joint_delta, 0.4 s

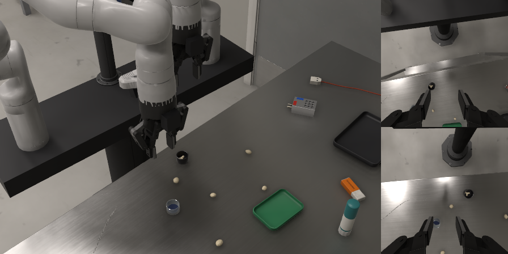R joints -17 43 -68 80 40 83 129, 524 -180 130, 0 -1 -100, 0 100 -1, 42. L joints 34 30 -20 67 10 84 135, 426 -36 192, 1 -1 -100, 12 99 -1, 51. Camera 1144 -566 855, -59 44 -68, 62 79 -2

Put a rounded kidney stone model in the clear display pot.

R536545535520532440469488 L476419487544480542506534
